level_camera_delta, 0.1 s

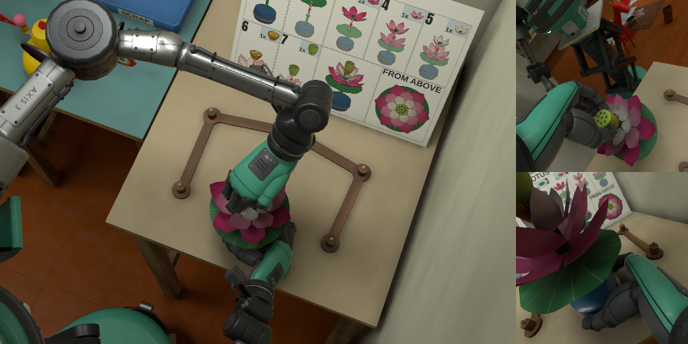R -2 1315 392, -41 53 74, 88 0 48, 85, tips 17 -4 124, 25 97 126, 6 96 125, -10 43 56, -22 42 51. L -6 1134 401, 0 100 -1, 76 1 65, 27, tips 22 -26 124, 23 -69 126, 5 -66 126, -10 -44 56, -22 -42 50. Base. Camera 1343, 1 93 36, 100 -1 0

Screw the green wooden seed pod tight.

R500499499500499500502t500499500i500500500m500500500r500499500l501500500 L500498500500500500505t499504500i500496500m500496500r500500500l501500501 B500500500
